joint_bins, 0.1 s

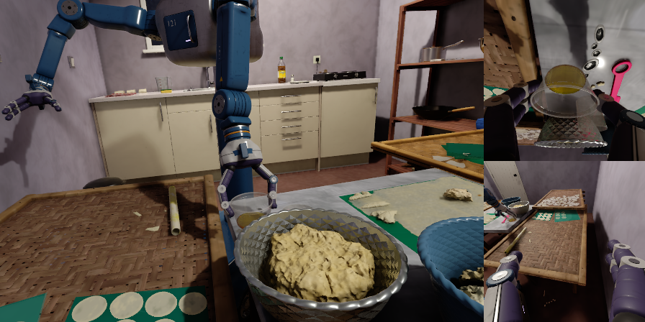R joints 113 44 82 64 -61 -58, 599 -317 248, 50 79 -37, 84 -54 -3, 126, tips 0 -75 146, 12 74 147, -12 74 147. L joints 100 33 86 -139 -20 63, 527 511 47, 29 36 -89, -75 66 2, 78, tips 0 50 145, 12 -43 147, -12 -47 147. Torso joints 788. Camera 989 829 321, -78 -56 -29, -57 82 -6

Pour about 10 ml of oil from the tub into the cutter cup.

128 128 128 128 128 128 255 128 128 128 128 128 128 128 128 128 135 132 130 147 127 99 127 128 128 128 128 128 128 128 128 128 128
